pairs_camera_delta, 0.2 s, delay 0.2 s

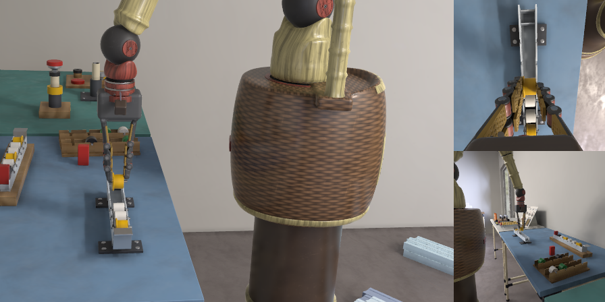R -240 41 1587, -7 95 32, 98 0 22, 24. Camera 668, 7 -95 -31

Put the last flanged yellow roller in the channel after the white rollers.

position x=+0 y=+18 z=-4 rotation rx=-0.7 ry=+0.5 rz=+0.6 grip=-5
